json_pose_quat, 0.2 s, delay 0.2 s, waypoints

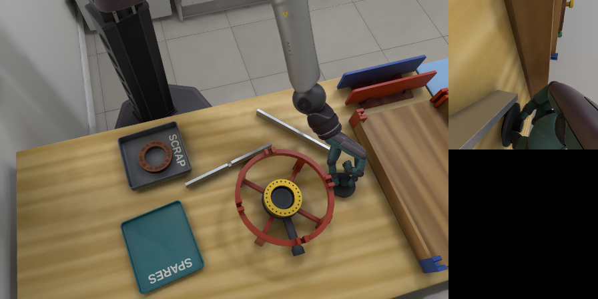R 757 164 24, 59 -50 -64, 64 77 0, 11, tips 15 29 124, 15 65 125, 6 43 74, -10 40 66, -21 39 59. Camera 783 -243 807, -33 25 -91, 61 79 0
{"arm": {"position": [0.757, 0.164, 0.024], "rotation": [0.401, 0.310, 0.849, -0.146], "gripper": 0.011, "thumb": [0.015, 0.029, 0.124], "index": [0.015, 0.065, 0.125], "middle": [0.006, 0.043, 0.074], "ring": [-0.010, 0.040, 0.066], "little": [-0.021, 0.039, 0.059]}}

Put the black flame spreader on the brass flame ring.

{"arm": {"position": [0.757, 0.164, 0.023], "rotation": [0.398, 0.310, 0.851, -0.147], "gripper": 0.004, "thumb": [0.016, 0.035, 0.122], "index": [0.016, 0.059, 0.123], "middle": [0.006, 0.043, 0.073], "ring": [-0.010, 0.040, 0.065]}}
